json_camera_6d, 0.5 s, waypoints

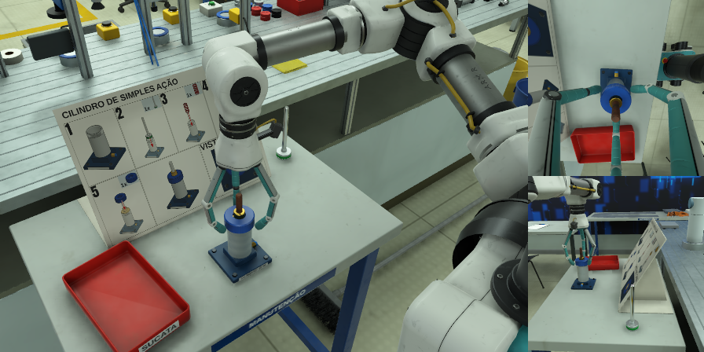R -47 80 880, -2 77 64, 15 64 -76, 64, tips 0 -38 199, 33 19 199, -33 19 199. Camera 742, 2 -77 -64
{"arm": {"position": [-0.047, 0.080, 0.880], "rotation": [0.988, -0.082, 0.134, 0.155, 0.636, -0.756], "gripper": 0.064, "thumb": [0.000, -0.038, 0.199], "index": [0.033, 0.019, 0.199], "middle": [-0.033, 0.019, 0.199]}}

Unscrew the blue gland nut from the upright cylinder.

{"arm": {"position": [-0.046, 0.080, 0.880], "rotation": [0.815, 0.386, -0.432, -0.578, 0.512, -0.635], "gripper": 0.054, "thumb": [0.000, -0.033, 0.199], "index": [0.029, 0.016, 0.199], "middle": [-0.029, 0.016, 0.199]}}
